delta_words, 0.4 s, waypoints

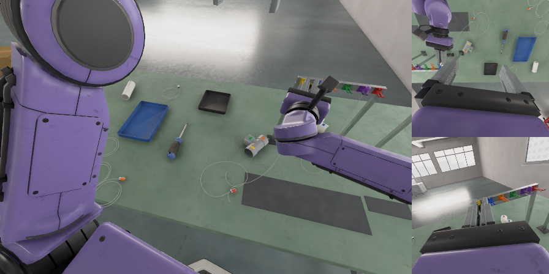R 282 289 427, 46 0 89, 89 0 -46, 11. L 71 93 401, 0 100 0, -91 0 42, 94. Base. Head 25 50. Camera 616, 0 77 64, 100 0 0

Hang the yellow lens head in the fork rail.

R right 1 down 2 away 10 tipaway 0 close 11 L right 0 B500500500
